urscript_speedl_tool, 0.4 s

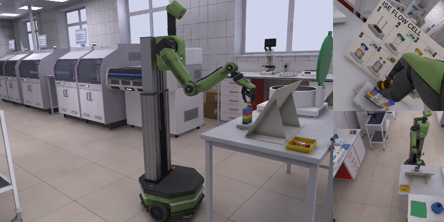R 476 301 1561, 1 100 0, 82 0 -57, 10, tips 15 29 124, 16 62 125, 7 45 63, -10 42 56. Base. Camera 456, -1 22 98, 100 4 0

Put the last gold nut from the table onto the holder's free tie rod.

speedl(in_tool([-0.090, -0.004, 0.004, 0.01, -0.01, 0.27]), a=5)
rq_move(255)
set_thumb([0.000, 0.000, 0.000])
set_index([0.000, 0.000, 0.000])
set_middle([0.000, 0.000, 0.000])
set_ring([0.000, 0.000, 0.000])
set_base([0.000, 0.000, 0.000])
